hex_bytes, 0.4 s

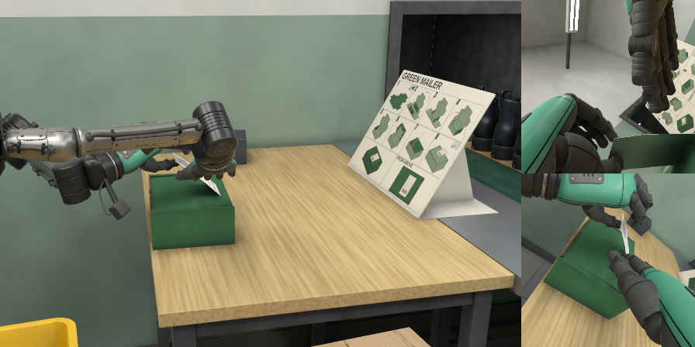R -97 365 976, -2 99 15, -13 -15 98, 30, tips 55 104 74, 27 144 97, 4 153 102, -18 145 98, -40 124 84. L -160 304 1130, 50 37 78, -56 83 -3, 16, tips 15 -31 124, 21 -62 126, 4 -62 125, -12 -63 122, -27 -65 109. Base. Camera 1211, 0 29 96, 100 0 0

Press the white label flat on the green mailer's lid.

7E786C82A80081179DB0D80080080080080080080080080080080080080080080082792380F77C80B863D22800800800800800800800800800800800800800800800800800800
